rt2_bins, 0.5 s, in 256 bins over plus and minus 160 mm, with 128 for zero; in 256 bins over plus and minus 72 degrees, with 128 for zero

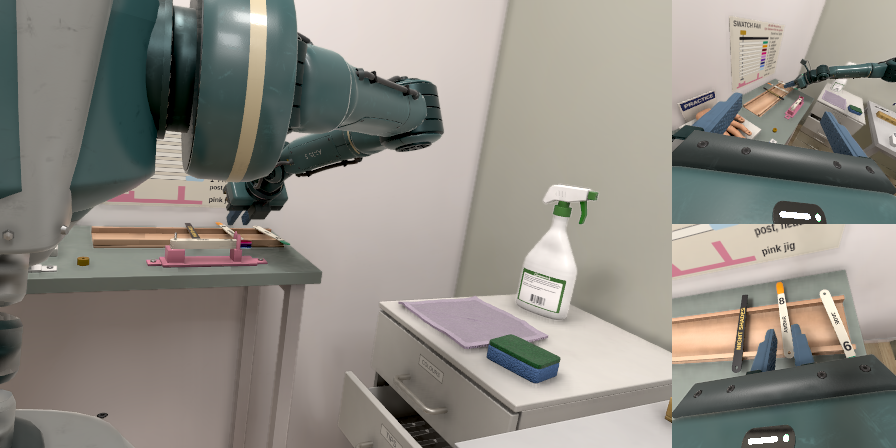R 642 -334 57, 72 17 -68, 23 -97 0, 22. L 416 115 272, 53 -83 -18, -84 -54 4, 110. Camera -452 -138 318, 91 -34 -22, -32 -94 13

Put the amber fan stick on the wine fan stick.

0 129 128 125 128 128 127 206 128 128 128 128 128 128 0
